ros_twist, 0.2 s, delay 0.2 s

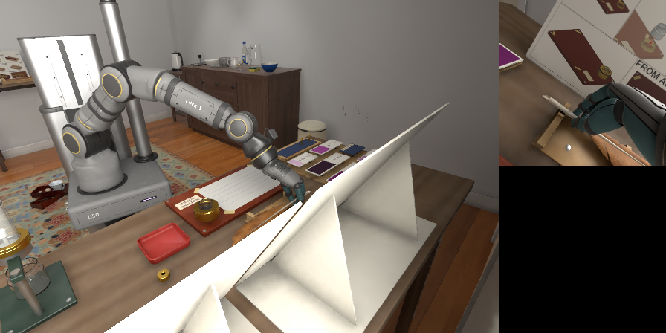R 534 405 771, -6 25 -97, 97 23 0, 2, tips 13 33 105, 18 48 105, 3 48 105. Base. Camera 967 54 1144, -78 42 -45, 50 87 -5

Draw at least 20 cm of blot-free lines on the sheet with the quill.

twist: {linear: {x: -0.037, y: -0.115, z: 0.089}, angular: {x: -0.54, y: -0.11, z: 0.00}}
gripper: {position: 0.000}
thumb: {thumb_x: 0.000, thumb_y: 0.000, thumb_z: 0.000}
index: {index_x: 0.000, index_y: 0.000, index_z: 0.000}
middle: {middle_x: 0.000, middle_y: 0.000, middle_z: 0.000}
cmd_vel: {linear: {x: 0.000, y: 0.000}, angular: {z: 0.00}}
